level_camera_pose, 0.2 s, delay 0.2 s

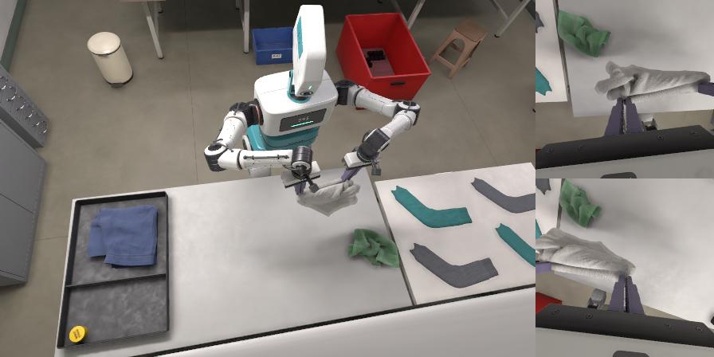R 194 1103 511, 12 99 3, -94 12 -31, 4. L 384 1102 573, -12 99 -3, -94 -12 -31, 7. Base. Camera 1429, 6 89 45, 100 -7 0
R548776378512599503406512469004 L596776393488599497406488469007 B500500500

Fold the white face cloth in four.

R548776378512599503406512469000 L596775393488599497406488469007 B494501370
